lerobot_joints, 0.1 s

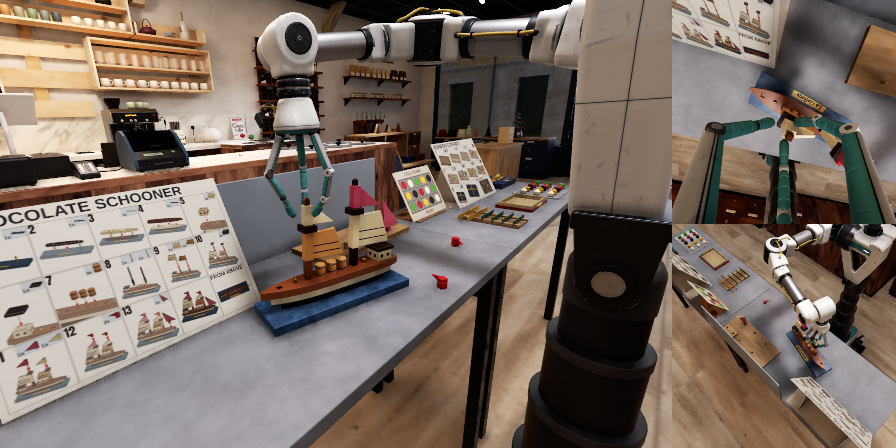R joints 100 8 -99 84 -79 84 -1, 470 119 219, -2 -1 -100, -26 -97 2, 34, tips 0 -23 199, 20 12 199, -20 12 200. Torso joints 383. Base. Camera -13 535 386, 66 -69 -30, -73 -68 -3
{"j1.pos": 100.5, "j2.pos": 8.2, "j3.pos": -99.5, "j4.pos": 83.8, "j5.pos": -79.4, "j6.pos": 83.9, "j7.pos": -0.7, "grip.pos": 19, "thumb_x.pos": 0.0, "thumb_y.pos": -22.9, "thumb_z.pos": 199.5, "index_x.pos": 20.4, "index_y.pos": 12.0, "index_z.pos": 198.9, "middle_x.pos": -20.3, "middle_y.pos": 11.9, "middle_z.pos": 199.8, "t1.pos": 383.0, "forward.pos": 0.0, "left.pos": 0.0, "turn_left.pos": 0.0}

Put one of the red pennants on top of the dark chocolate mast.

{"j1.pos": 100.9, "j2.pos": 8.3, "j3.pos": -99.2, "j4.pos": 83.8, "j5.pos": -79.1, "j6.pos": 84.3, "j7.pos": -0.8, "grip.pos": 20, "thumb_x.pos": 0.0, "thumb_y.pos": -23.2, "thumb_z.pos": 199.3, "index_x.pos": 20.4, "index_y.pos": 12.0, "index_z.pos": 199.9, "middle_x.pos": -20.4, "middle_y.pos": 11.8, "middle_z.pos": 199.8, "t1.pos": 383.0, "forward.pos": 0.0, "left.pos": 0.1, "turn_left.pos": 0.0}
